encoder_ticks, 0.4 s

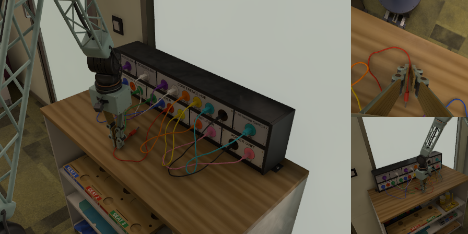R joints 60 29 123 -2 25 17, 343 -544 26, 1 -4 -100, 97 26 0, 5. Torso joints 49. Base. Camera -547 -4 817, 60 -57 -56, -69 -73 0
2727,2382,3451,2027,2332,2243,5,49,0,0,2048

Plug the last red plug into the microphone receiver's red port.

2725,2382,3449,2023,2341,2249,34,49,0,0,2048
